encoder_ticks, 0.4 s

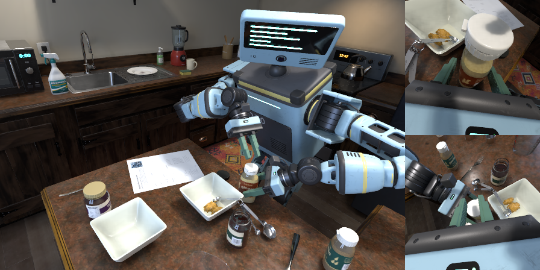R joints 99 2 -63 105 -118 74 23, 424 183 190, 22 72 -65, 95 -31 -1, 25. L joints 129 78 -124 137 -111 19 12, 421 189 57, 46 -69 -56, -83 -56 2, 65. Torso joints 433. Camera 979 582 625, -56 -66 -49, -78 63 5
3171,2076,1335,3248,709,2885,2309,25,3516,2931,633,3605,781,2265,2183,65,433

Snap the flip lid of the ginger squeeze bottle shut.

3226,2118,1408,3307,792,2953,2333,70,3531,2978,644,3621,869,2292,2089,68,432
